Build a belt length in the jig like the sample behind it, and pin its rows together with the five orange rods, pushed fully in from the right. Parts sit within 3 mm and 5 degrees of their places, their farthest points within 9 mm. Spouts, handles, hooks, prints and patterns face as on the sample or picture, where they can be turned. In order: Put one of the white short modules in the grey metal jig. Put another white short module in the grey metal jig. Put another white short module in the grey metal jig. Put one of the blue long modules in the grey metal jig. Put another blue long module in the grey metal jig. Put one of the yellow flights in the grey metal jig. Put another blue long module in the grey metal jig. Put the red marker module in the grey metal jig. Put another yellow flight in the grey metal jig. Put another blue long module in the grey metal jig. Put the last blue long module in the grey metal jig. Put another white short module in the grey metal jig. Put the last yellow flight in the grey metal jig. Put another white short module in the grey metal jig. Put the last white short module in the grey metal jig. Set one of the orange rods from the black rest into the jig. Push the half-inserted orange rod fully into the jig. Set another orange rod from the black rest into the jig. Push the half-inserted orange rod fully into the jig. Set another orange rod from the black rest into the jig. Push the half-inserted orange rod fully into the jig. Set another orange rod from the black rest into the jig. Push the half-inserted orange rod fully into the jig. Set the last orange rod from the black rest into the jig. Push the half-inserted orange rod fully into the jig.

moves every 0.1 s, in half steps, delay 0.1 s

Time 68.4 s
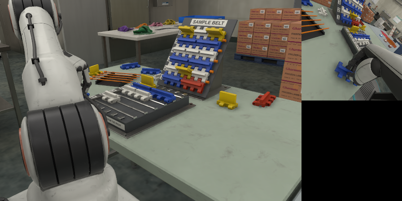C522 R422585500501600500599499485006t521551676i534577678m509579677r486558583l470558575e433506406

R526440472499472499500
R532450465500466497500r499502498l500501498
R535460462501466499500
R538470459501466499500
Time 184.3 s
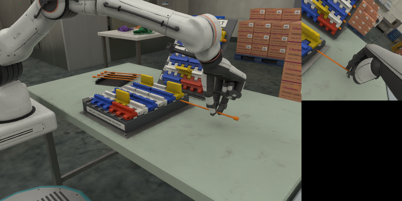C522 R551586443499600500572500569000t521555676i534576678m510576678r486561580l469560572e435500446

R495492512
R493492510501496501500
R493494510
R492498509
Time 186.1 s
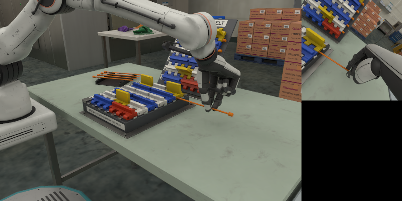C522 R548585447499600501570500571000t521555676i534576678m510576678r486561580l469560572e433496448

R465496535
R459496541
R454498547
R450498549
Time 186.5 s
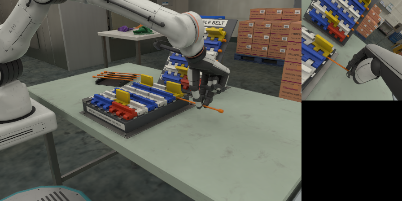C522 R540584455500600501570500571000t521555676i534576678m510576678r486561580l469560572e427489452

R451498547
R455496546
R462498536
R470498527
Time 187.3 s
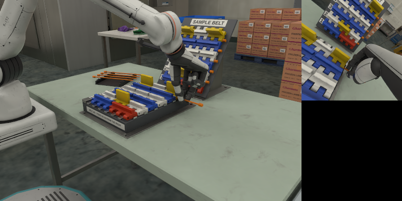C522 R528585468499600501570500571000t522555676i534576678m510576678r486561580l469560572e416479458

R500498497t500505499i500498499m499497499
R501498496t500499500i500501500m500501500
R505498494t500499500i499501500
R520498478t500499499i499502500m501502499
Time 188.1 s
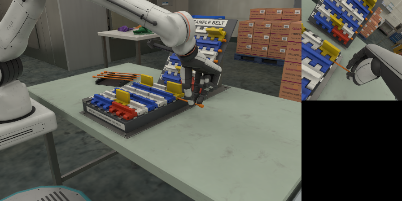C522 R538584457499600501571500571011t522549676i534582678m510582678r486560581l468559573e423485454

R550500434500504497500m499504500r500498509l501497508
R516500450
R484500467r500499507l501499503
R470496494r500500503l501500502
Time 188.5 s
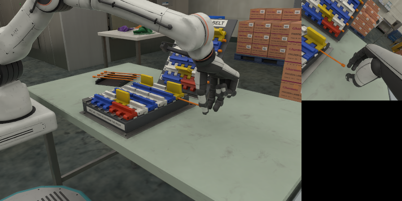C522 R545585444500600501572500570021t522546676i534588678m509588678r486557591l469556582e430494447

R470496518r500500502l501500502
R465498535r500500501
R458498543l500499502
R453498549
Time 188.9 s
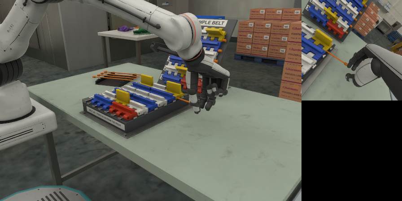C522 R539585448501600500572499569021t522546676i533587678m509588678r486557593l470556584e426489449

R453498549
R454498544l501500500
R456500541
R466500534
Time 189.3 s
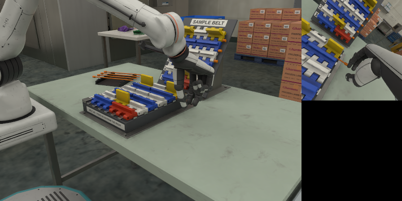C522 R530585458501600500572499569021t522546676i533587678m509588678r486557594l470555585e418481454

R476500524
R484500515
R489498509
hold
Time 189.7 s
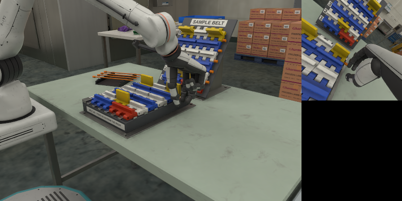C522 R525585462501600500572499569021t522546676i534588678m509588678r486557594l470555585e413478457

hold
hold
R503494494
R505484491
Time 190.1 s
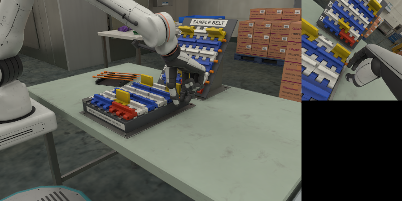C522 R525585463500600501572499570021t522546676i534588678m509588678r486557594l470555585e413477457

R503458497
R493434507500504500500
R474422522500516500500
R459424536500526500500
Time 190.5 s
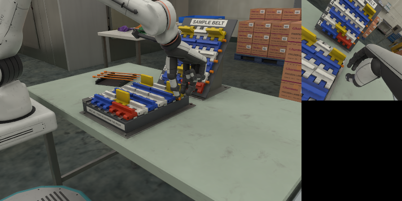C522 R525575463500600501574499567021t522546676i534588678m509588678r486557594l470555585e411476458

R455444540497534500500
R456470541499536501500
R455488543500536500500
R455492543500538500500
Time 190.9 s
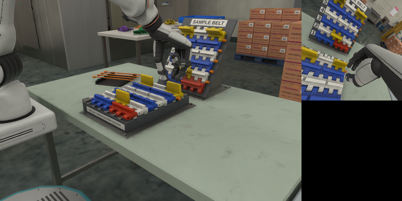C522 R515565471500600501589500546021t522546676i534588678m509588678r486557594l470555585e393468464

R455498540499536501500
R458504537499534501500
R462506536500530500500
R466504534500528500500
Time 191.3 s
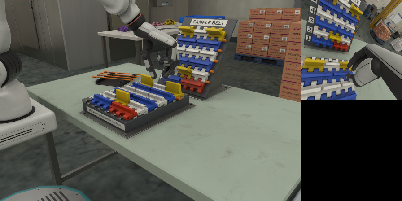C522 R506565480500600500598500520021t522546676i534588678m509588678r486557594l470555585e379464468

R466506531499528501500
R466506531499528501500
R465506533500530500500
R463506534501530501500
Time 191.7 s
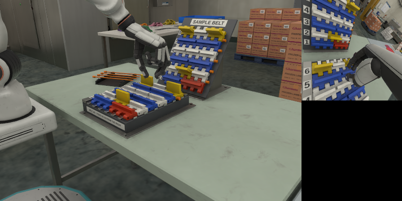C522 R499566487501600500600499499021t522546676i534588678m509588678r486557594l470555585e371463469

R462508536500532503500
R462510538499536501500
R459508541499538501500
R458508543499538501500
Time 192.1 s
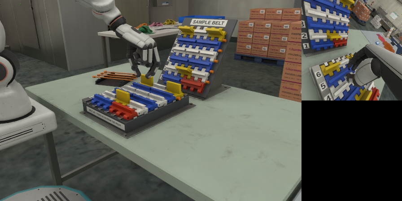C522 R489568497501600500595499470021t522546676i534588678m509588678r486557594l470555585e367463468

R459510544500538500500
R460510547501538501500
R461510546500538503500
R461510548500540503500
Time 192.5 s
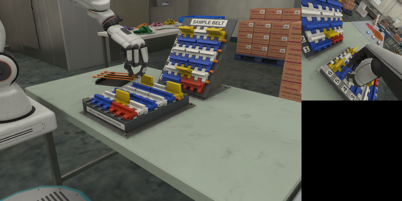C522 R480570507502600500583498444021t522546676i534588678m509588678r486557594l470555585e370463470

R461512548500538503500
R461512548502538504500
R464512548500538506500
R464512551500538506500
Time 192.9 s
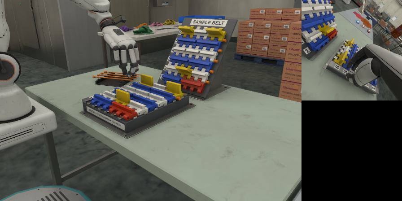C522 R472572518502600500563499422021t522546676i534588678m509588678r486557594l470555585e377464478

R464512551502538504500
R464512551502538504500
R467510551502538504500
R467512554502540504500
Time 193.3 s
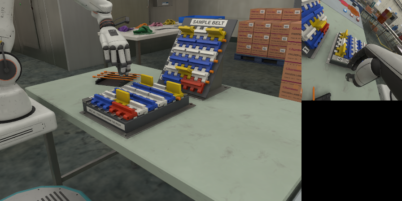C522 R465575529502600500538499407021t522546676i534588678m509588678r486557594l470555585e384467488

R467512551502538504500
R467512554502538504500
R468510552503538503500
R467512554503540503500
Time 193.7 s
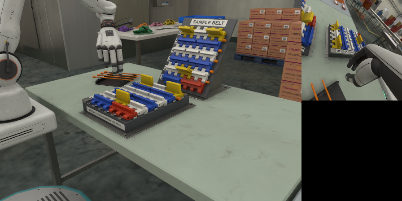C522 R459577539501600499513499401021t522546676i534588678m509588678r486557594l470555585e389471496

R468512552503540503500
R468512552502538504500
R466512555503538503500
R463516561503538503500
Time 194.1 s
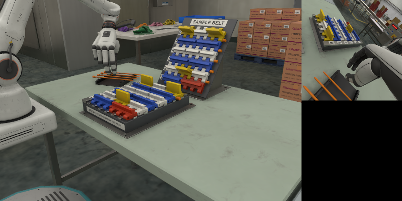C522 R452579551501600499484499401021t522546676i534588678m509588678r486557594l470555585e394477506

R459520568503532503500
R456528571503526503500
R467532554503514503500
R479530535
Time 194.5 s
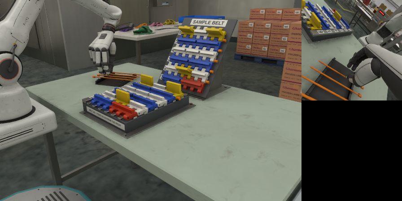C522 R443585566502600498462499408021t522546676i534588678m509588678r486557594l470555585e398486518

R489516515
hold
R499498499
hold
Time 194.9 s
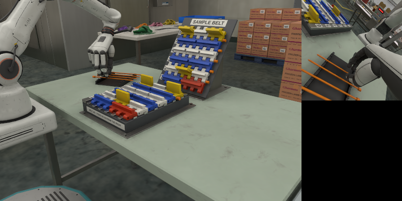C522 R442587569501600499462500408021t522546676i534588678m509588678r486557594l470555585e398487519

hold
hold
R500500497
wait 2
R501516499i500499500
R503530500501502501500t500504500i500495500m500496500
